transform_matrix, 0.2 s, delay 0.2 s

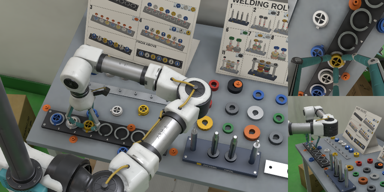R 359 60 30, 0 1 -100, -99 -14 0, 30, tips 0 -20 199, 19 12 199, -19 11 199. Base. Camera -313 -524 1468, 49 26 -83, 41 -91 -4
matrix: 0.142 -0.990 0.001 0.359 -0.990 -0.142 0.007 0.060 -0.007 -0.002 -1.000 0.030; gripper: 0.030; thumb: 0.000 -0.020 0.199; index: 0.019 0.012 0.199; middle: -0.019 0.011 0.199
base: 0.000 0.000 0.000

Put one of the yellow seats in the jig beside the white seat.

matrix: 0.142 -0.990 0.002 0.360 -0.990 -0.142 0.007 0.060 -0.007 -0.003 -1.000 0.030; gripper: 0.038; thumb: 0.000 -0.024 0.199; index: 0.022 0.014 0.199; middle: -0.023 0.013 0.199
